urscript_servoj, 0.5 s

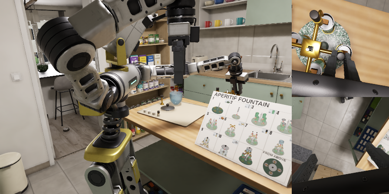R joints 159 54 -120 98 -49 113 -138, 330 -289 462, 0 0 -100, 0 100 0, 110. L joints 84 37 -63 51 -127 95 60, 623 410 227, 22 27 -94, 79 -61 0, 16. Torso joints 481. Base. Camera 362 -798 555, -23 93 -29, 97 23 -5
servoj([2.7724, 0.9449, -2.0961, 1.7177, -0.8481, 1.9691, -2.4036]) # right
rq_move(0) # right
servoj([1.4578, 0.6397, -1.0912, 0.8887, -2.2220, 1.6504, 1.0434]) # left
rq_move(217) # left
set_torso([0.481])
set_base([0.000, 0.000, 0.0000])

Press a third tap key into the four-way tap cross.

rq_move(190) # left
set_base([0.000, 0.000, -0.0003])
